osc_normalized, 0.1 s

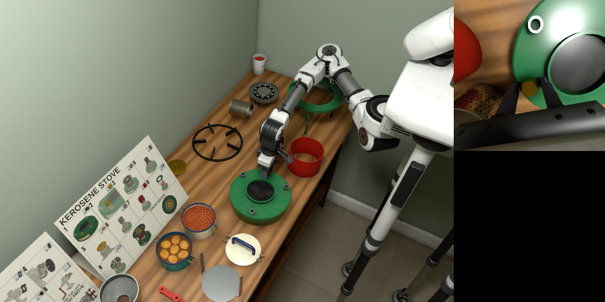R 558 110 870, 0 0 -100, -6 100 0, 42. Base. Camera 179 1006 2042, 36 -57 -74, -85 -53 -1

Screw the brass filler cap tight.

[0.000, 0.000, 0.000, 0.000, 0.000, 0.000, 0.97, 0.000, 0.000, 0.000]
